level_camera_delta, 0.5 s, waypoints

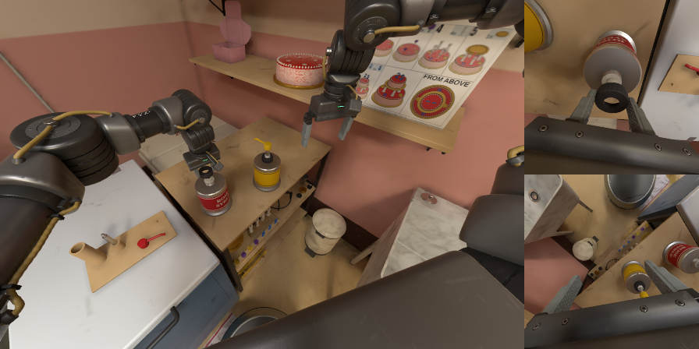R 178 294 422, 0 100 0, -96 0 -29, 110. L -221 484 479, -17 96 23, -81 -1 -58, 53. Camera 708, 0 73 69, 100 0 0

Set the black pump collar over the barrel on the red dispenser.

R500500500 L504509502501500500492
